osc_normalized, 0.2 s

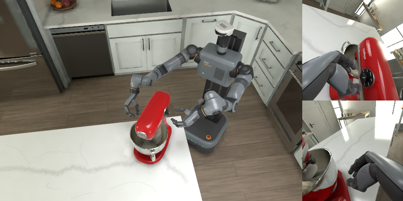R 796 -227 1080, 26 69 -68, 85 -49 -17, 11, tips 17 33 124, 25 61 125, 6 61 125, -14 61 121. L 739 33 1203, 0 -95 -31, -85 -16 50, 43, tips 17 -17 123, 26 -76 125, 6 -76 124, -15 -76 121. Base. Camera 1445 397 2255, -52 -39 -76, -58 81 -2

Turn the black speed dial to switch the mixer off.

[0.000, 0.000, 0.000, 0.000, 0.000, 0.000, 0.76, 0.000, 0.000, 0.000, 0.000, 0.000, 0.000, 0.000, 0.000, 0.000, 0.000, 0.000, 0.000, 0.000, -0.003, -0.001, 0.011, -0.043, 0.000, 0.11, 0.000, 0.000, 0.000, 0.000, 0.000, 0.000, 0.000, 0.000, 0.000, 0.000, 0.000, 0.000, 0.000, 0.000, 0.000]
